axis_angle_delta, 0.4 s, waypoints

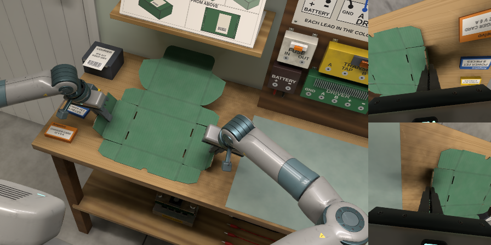R 671 -185 819, 34 26 -90, -9 97 24, 3. L 669 191 813, 34 -24 -91, 8 97 -23, 2. Base. Camera -79 -297 1869, 61 18 -78, 34 -94 5

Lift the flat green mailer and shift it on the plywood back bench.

right position: -1.1 0.0 0.2; rotation: -0.48 -0.85 -0.24 11.6; gripper: 0.5
left position: -1.1 -0.2 0.8; rotation: 0.41 -0.89 0.20 11.8; gripper: 0.0
base: 0.0 0.0 0.0
